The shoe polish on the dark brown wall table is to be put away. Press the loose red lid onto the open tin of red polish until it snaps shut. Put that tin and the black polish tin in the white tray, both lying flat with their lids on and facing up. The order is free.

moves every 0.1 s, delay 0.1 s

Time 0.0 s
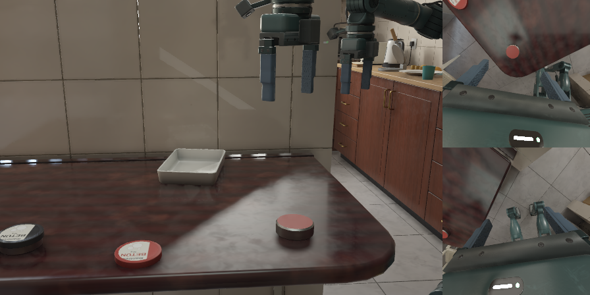C516 R589541526499600500565501576110e652498564 L532532430501600500565500576110e586490379

hold
R500497500 L500497500
R500490500e500491500 L500490500e500491500
R500482500e500482500 L500482500e500482500
R500477500e500477500 L500477500e500477500
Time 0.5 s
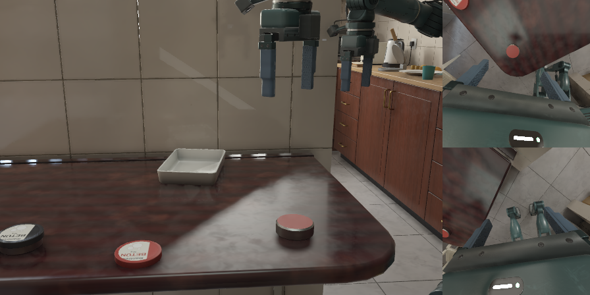C516 R589537526499600500565501576110e652495564 L532528430501600500565500576110e586486380

R500477500e500478500 L500477500e500478500
R500480500e500478500 L500479500e500478500
R500487500e500484501 L500487500e500484499
L500496500
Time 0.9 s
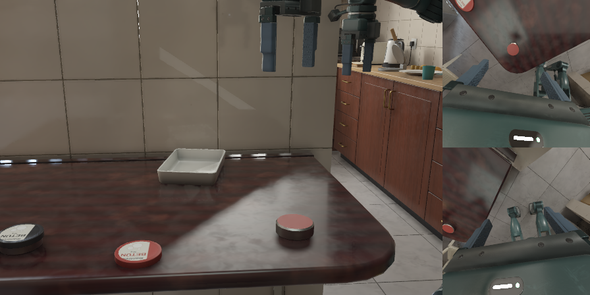C516 R589529526499600500565501576110e652486564 L532520430500600500565500576110e586478380

R500500500
hold
hold
hold
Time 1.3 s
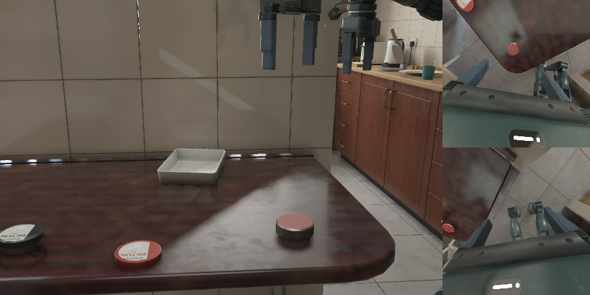C516 R589529526499600500565501576110e652486564 L532520430501600500565500576110e586478379

L497511497503503502460
L493523494506507503460
L489534492509511505460
L486540493511513506460e499544475
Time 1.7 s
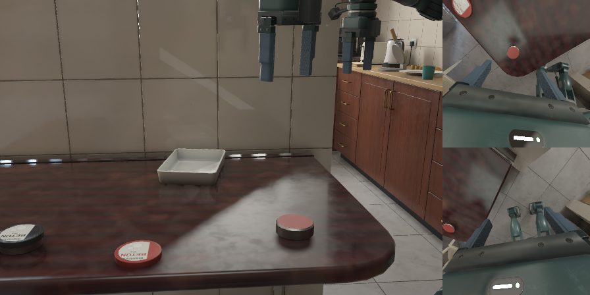C516 R589529526499600500565501576110e652486564 L530526428498600506570498571095e585483376

L485543500512514507460e500539481
L484542508511514507460e500529488
L483538517511514507468e495523495
L482535524511514506500e490521500
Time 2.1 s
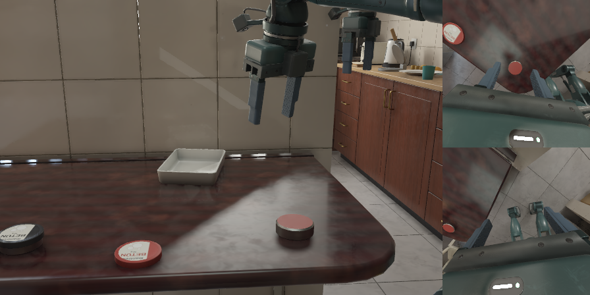C516 R589529526499600500565501576110e652486564 L523544430491597524584495554059e585499367

L482530531511514506500
L482526536512514506500
L483521540512514507500
L484518541512513507500
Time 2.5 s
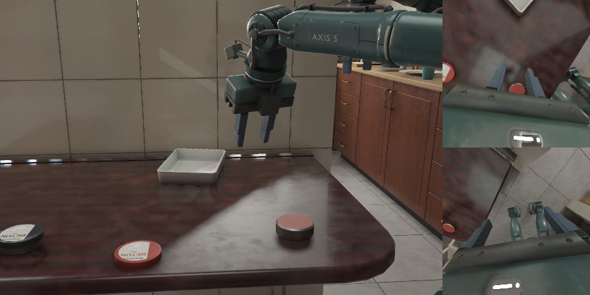C516 R589529526499600500565501576110e652486564 L515557446489589544595495532041e576513370

L485515543512513507500
L485513544512514507500
L485512545512514507500
L486511545512514507500
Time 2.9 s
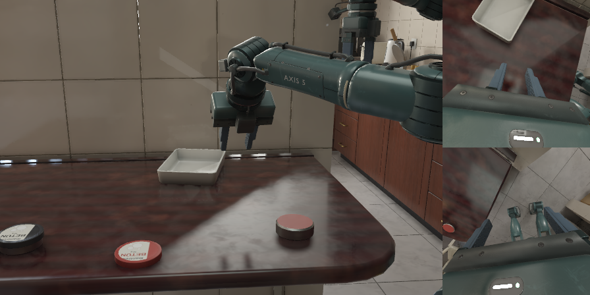C516 R589529526499600500565501576110e652486564 L509563464492579561599501512041e568530379

L486511544512513507500
L486510543511513507500
L487511541510512506500
L489510538509511505500
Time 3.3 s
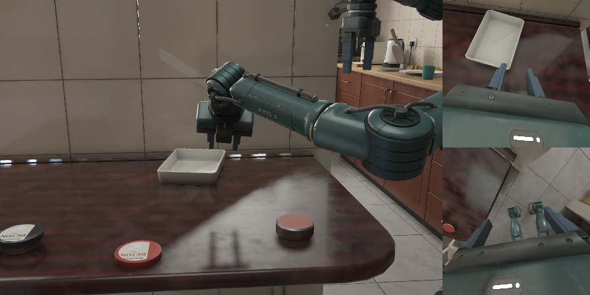C516 R589529526499600500565501576110e652486564 L504567480497569572599509495041e562541391

L491509531506507503500
L493506521
L496503510
L499501503
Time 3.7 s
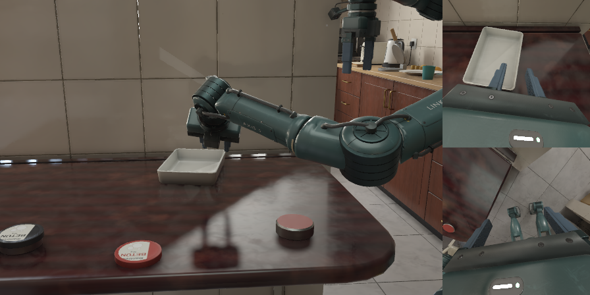C516 R589529526499600500565501576110e652486564 L500571492502564577598513487041e559548404

hold
hold
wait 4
L499500499
hold
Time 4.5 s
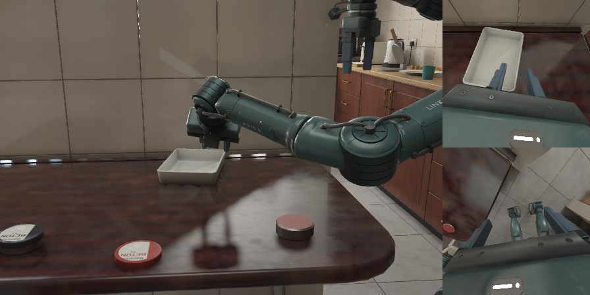C516 R589529526499600500565501576110e652486564 L500571492501564577598513488041e558548405

hold
hold
L502511502501500500495
L503523504
L503531504
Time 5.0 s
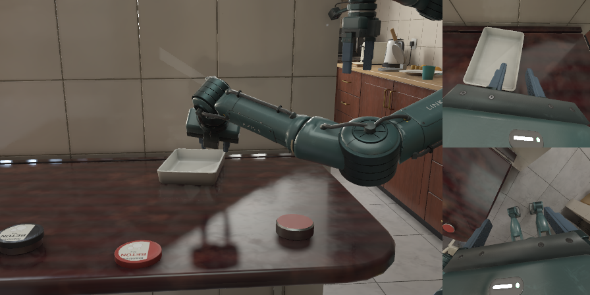C516 R589529526499600500565501576110e652486564 L501574492501563577598513488036e559550405

L502530503
L501526501e502506501
L500518500500501501500
L499509500
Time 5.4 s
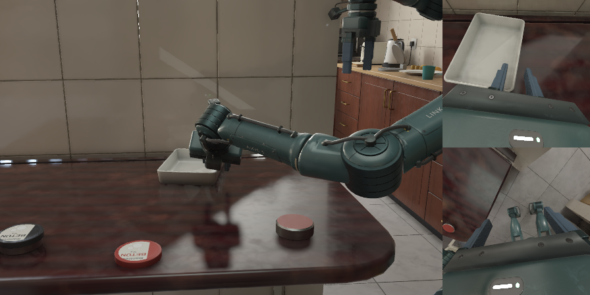C516 R589529526499600500565501576110e652486564 L501584494501563577598513488036e560553405

hold
hold
L500499500500500500465
hold
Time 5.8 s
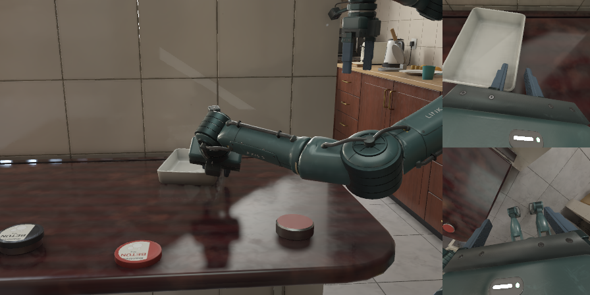C516 R589529526499600500565501576110e652486564 L501587494501563578598514487036e560554405

hold
hold
hold
hold
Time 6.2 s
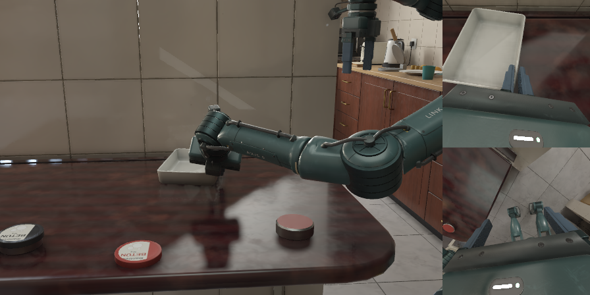C516 R589529526499600500565501576110e652486564 L501586494501563578598514487005e560554405

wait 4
L500500501
hold
hold
hold
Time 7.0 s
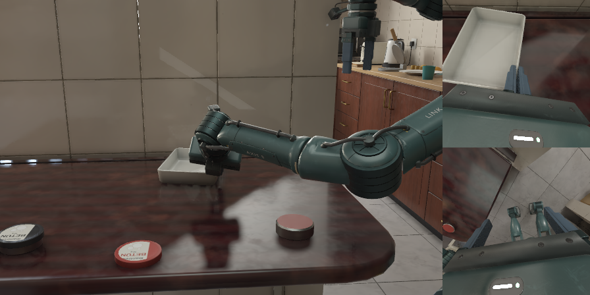C516 R589529526499600500565501576110e652486564 L501586494502563578598514487004e560554406

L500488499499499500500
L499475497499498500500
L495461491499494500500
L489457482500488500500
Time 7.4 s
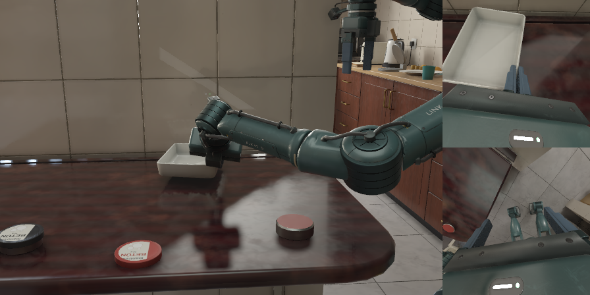C516 R589529526499600500565501576110e652486564 L501580493500564576599513489004e560552405

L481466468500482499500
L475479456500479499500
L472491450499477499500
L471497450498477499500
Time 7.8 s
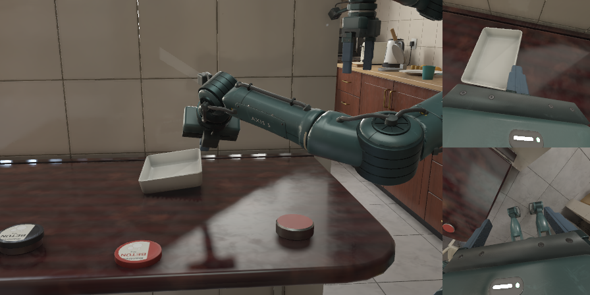C516 R589529526499600500565501576110e652486564 L491567475477565572597512520000e563542391

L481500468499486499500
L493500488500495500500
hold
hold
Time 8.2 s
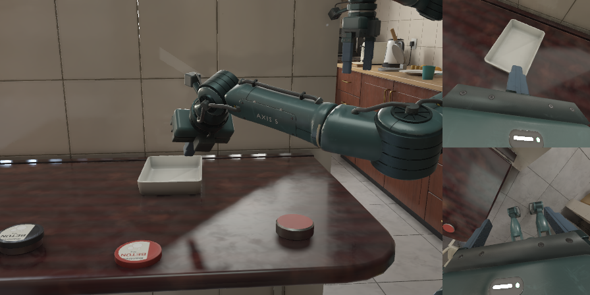C516 R589529526499600500565501576110e652486564 L486567467469566568594512532000e565540387

L504505509500506500536
L507511519500511501500
L510515526501515501500
L510517527501516501500
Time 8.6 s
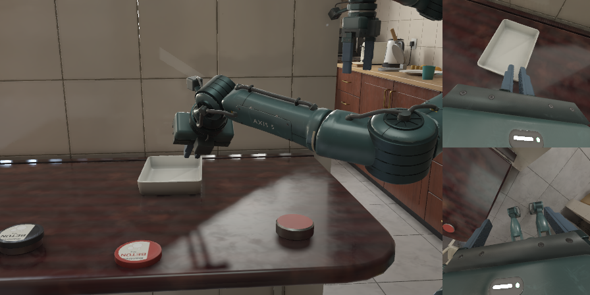C516 R589529526499600500565501576110e652486564 L488570472475566571597512522017e563542389

L509522524500514501500
L507526519500510501500
L504529510500506501500
L502530504
